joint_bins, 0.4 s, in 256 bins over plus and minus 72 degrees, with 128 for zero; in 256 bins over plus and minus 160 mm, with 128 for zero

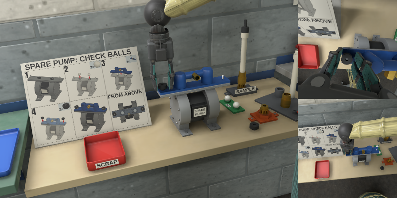R joints 133 -6 63 88 138 69 87, 610 294 985, -1 -1 -100, -23 -97 1, 37. Torso joints 485. Camera -312 551 1406, 87 -19 -45, -25 -96 -8

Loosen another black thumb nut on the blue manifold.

141 121 114 128 149 119 195 85 127
